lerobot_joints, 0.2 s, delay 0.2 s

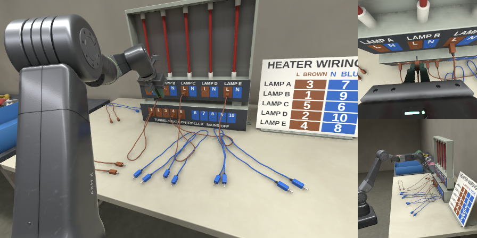R joints -6 46 48 -15 56 29, 811 -29 175, 52 -16 -84, -31 -95 0, 12. Torso joints 322. Base. Camera 45 -176 430, 89 8 -45, 5 -99 -9
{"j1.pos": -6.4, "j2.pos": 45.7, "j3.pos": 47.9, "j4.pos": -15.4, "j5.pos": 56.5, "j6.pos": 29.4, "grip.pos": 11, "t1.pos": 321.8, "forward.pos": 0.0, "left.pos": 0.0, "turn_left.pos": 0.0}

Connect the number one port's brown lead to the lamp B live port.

{"j1.pos": -5.4, "j2.pos": 49.7, "j3.pos": 40.2, "j4.pos": -14.3, "j5.pos": 59.7, "j6.pos": 27.2, "grip.pos": 0, "t1.pos": 321.8, "forward.pos": 0.2, "left.pos": 0.0, "turn_left.pos": 0.0}
